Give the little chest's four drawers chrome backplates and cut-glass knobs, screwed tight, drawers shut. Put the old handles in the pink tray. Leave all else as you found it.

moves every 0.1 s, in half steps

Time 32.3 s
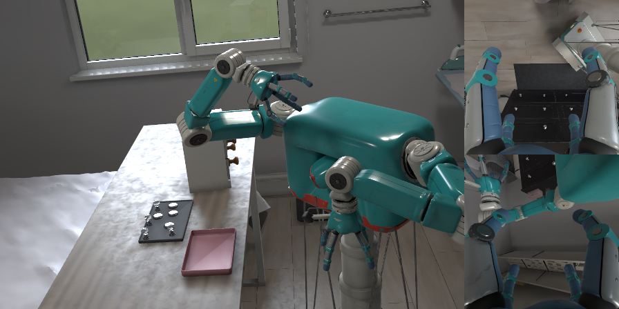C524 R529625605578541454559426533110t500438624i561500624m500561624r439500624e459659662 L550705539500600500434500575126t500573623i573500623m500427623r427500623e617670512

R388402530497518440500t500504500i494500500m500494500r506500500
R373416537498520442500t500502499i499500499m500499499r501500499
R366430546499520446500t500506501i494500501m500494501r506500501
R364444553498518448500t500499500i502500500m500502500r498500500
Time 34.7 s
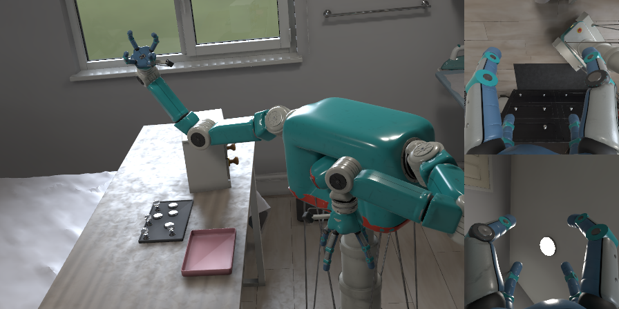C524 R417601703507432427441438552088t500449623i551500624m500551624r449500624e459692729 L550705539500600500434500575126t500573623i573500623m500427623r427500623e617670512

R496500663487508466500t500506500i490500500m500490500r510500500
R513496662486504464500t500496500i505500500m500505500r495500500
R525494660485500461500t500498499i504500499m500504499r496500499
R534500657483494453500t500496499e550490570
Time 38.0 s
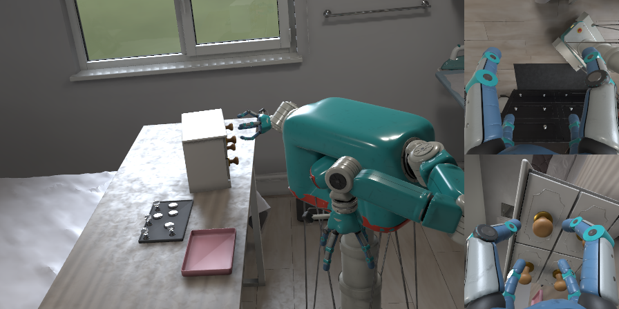C524 R489723815401500489505589455075t500456623i544500623m500544623r456500623e566725754 L550705539500600500434500575126t500573623i573500623m500427623r427500623e617670512

R504500505
hold
hold
R501500504t500504500i496500500m500496500r504500500
R497500505i495500500m500495500r505500500
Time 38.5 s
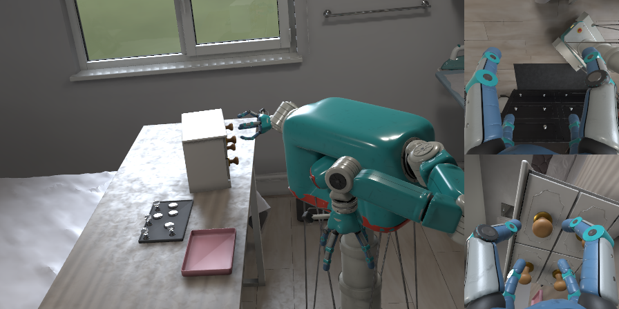C524 R489723815401500489505589455073t500457623i543500623m500543623r457500623e566725754 L550705540500600500434500575126t500573623i573500623m500427623r427500623e617670512

R494498506500502500500t500503500i497500500m500497500r503500500
R493498504t500505500i495500500m500495500r505500500
R493498504t500505500i495500500m500495500r505500500
R492498507t500505500m500495500
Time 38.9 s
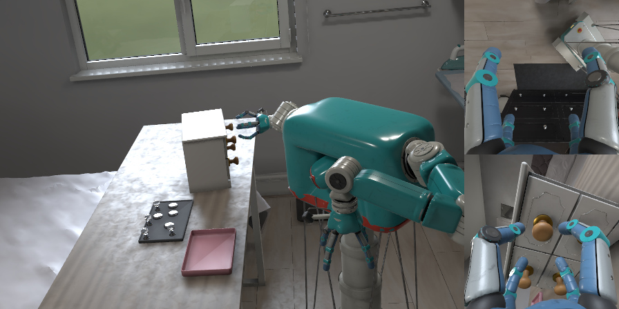C524 R487723815401500490505589455062t500463623i538500623m500538623r462500623e565725754 L550705539500600500434500575126t500573623i573500623m500427623r427500623e617670512

R492500507500502500500t500505500i495500500m500495500r505500500
R492500507t500502500i497500500m500497500r503500500
R493498504500502500500t500506499i492500498m500491498r508500498
R491498505t500505500i495500500m500494500r505500500
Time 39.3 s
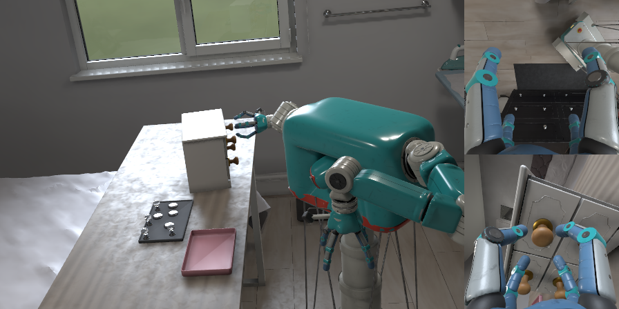C524 R485723816400500491504589455051t500467623i532500622m500532623r468500622e564725755 L550705540500600500434500575126t500573623i573500623m500427623r427500623e617670512

R491500505i496500500r504500500
R489500506t500503500i496500500m500496500r504500500
R487500504500502500500i498500500m500499500r502500500
R486498502t500503499i496500499m500495498r504500499
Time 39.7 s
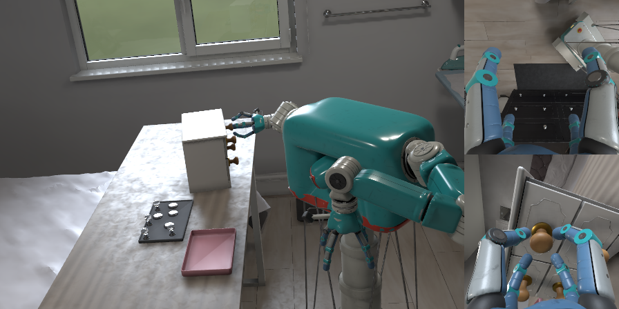C524 R482723816400500492504589455044t500471623i528500623m500528623r472500623e562725755 L550705540500600500434500575126t500573623i573500623m500427623r427500623e617670512

R488498502t500500501i500500501m500501500r500500501
R490498503t500500501
Rm500502501
R501500502
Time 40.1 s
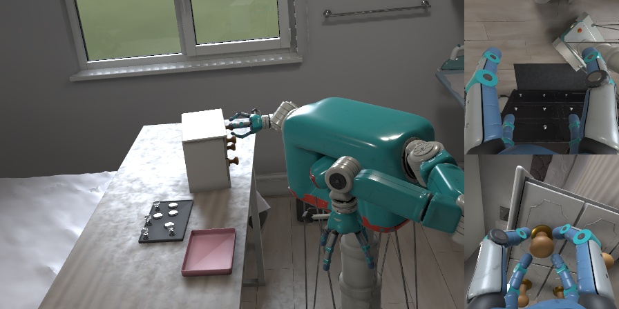C524 R480723816400500492504589455044t500472624i529500624m500528623r471500624e561726755 L550705540500600500434500575126t500573623i573500623m500427623r427500623e617670512

Rt500505500i495500500m500496501r505500500
Rt500506500i494500500m500495500r506500500
Rt500506500i494500500m500495500r506500500
Rt500505500i494500500m500494500r506500500
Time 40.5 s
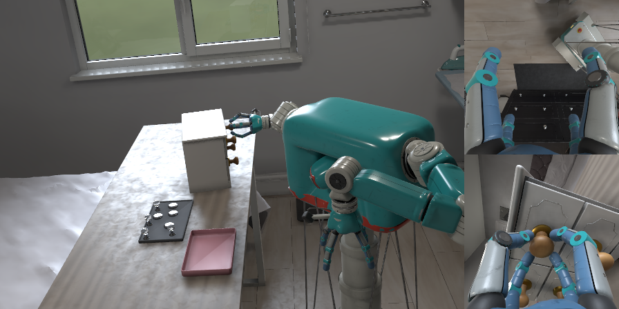C524 R480723816400500492504589455034t500477624i523500624m500524623r477500624e561726755 L550705540500600500434500575126t500573623i573500623m500427623r427500623e617670512

Rt500505498i494500498m500493498r506500498
Rt500508497i489500496m500489496r511500496
Rt500507497i491500496
Rt500505498i493500497m500492497r508500497
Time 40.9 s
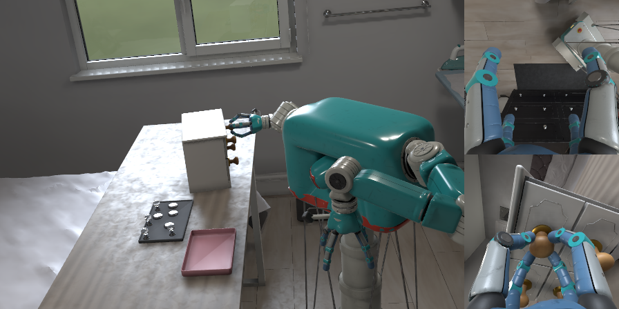C524 R479723816400500492504589455029t500479623i521500623m500522623r479500623e561726755 L550705540500600500434500575126t500573623i573500623m500427623r427500623e617670512

Rm500493497
Rr507500497
Ri494500498m500494498
hold
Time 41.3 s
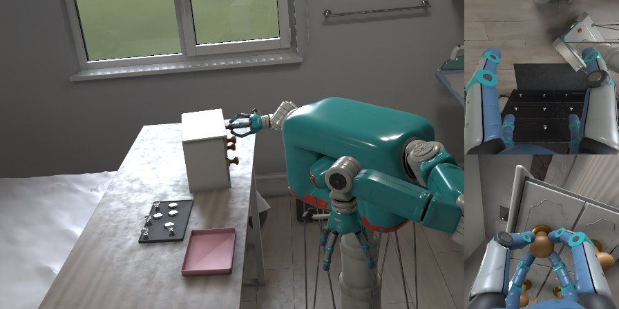C524 R479723816400500492504589455029t500479623i521500623m500522623r478500623e561726755 L550705540500600500434500575126t500573623i573500623m500427623r427500623e617670512

hold
R505500503m500493497
hold
hold
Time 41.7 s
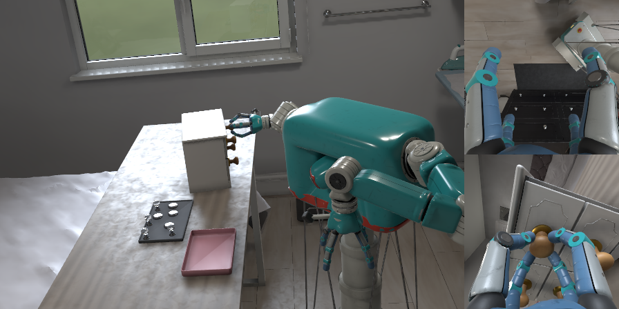C524 R480723816400500492504589455029t500479623i521500623m500522623r479500623e561726755 L550705540500600500434500575126t500573623i573500623m500427623r427500623e617670512

Ri493500497r508500497
Rm500492497
Rt500506498i492500497
R503500503526500502500r509500497
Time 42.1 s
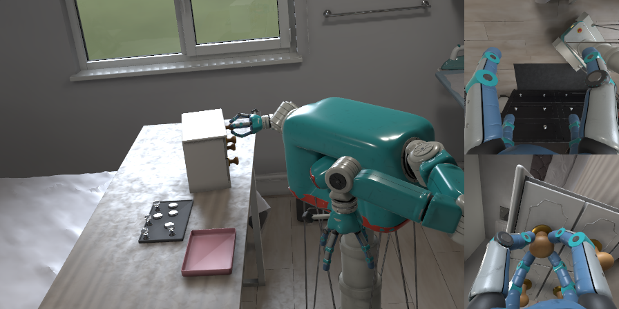C524 R480723816400500492504589455029t500479623i521500623m500522623r479500623e561726755 L550705540500600500434500575126t500573623i573500623m500427623r427500623e617670512

R503500503571500506500
R503500503602500509500r509500496
R503500503613500510500t500506497m500492497
R503500503615500511500
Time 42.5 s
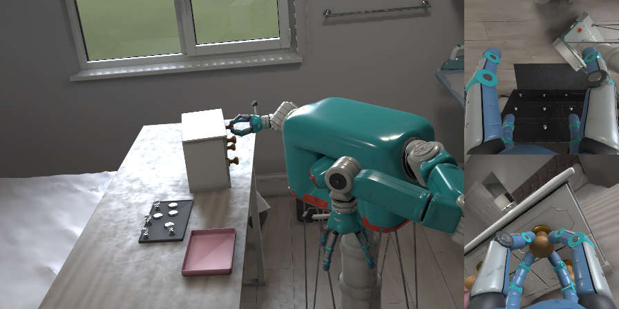C524 R480723816400500492499598519028t500480623i520500623m500521623r479500623e558729754 L550705539500600500434500575126t500573623i573500623m500427623r427500623e617670512

R501500504615500511500t500505498i494500497m500494498r507500497
R501500504615500511500
R501500504615500511500t500506498i492500497m500492497r509500497
R501500504615500511500t500507497i491500496m500491496r510500496
